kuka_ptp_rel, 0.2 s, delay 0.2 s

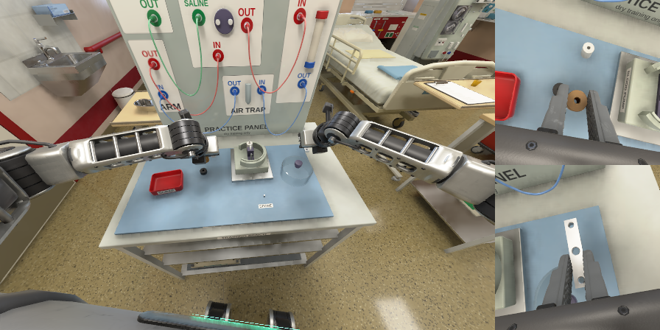R joints 65 38 -77 90 -136 59 47, 596 -156 129, 60 12 -79, 20 -98 0, 15. L joints 61 46 -77 115 -147 86 82, 497 196 143, 57 15 -81, 25 -97 0, 23. Torso joints 462. Base. Head 6 48. Camera 118 8 533, 66 7 -75, 11 -99 0

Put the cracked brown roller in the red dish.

R: PTP_REL {A1 0.04, A2 0.00, A3 0.01, A4 0.04, A5 0.03, A6 0.06, A7 0.00}
R: GRIP(0.4)
L: PTP_REL {A1 -3.89, A2 9.11, A3 0.14, A4 1.49, A5 -1.33, A6 -7.86, A7 -0.98}
L: GRIP(0.1)
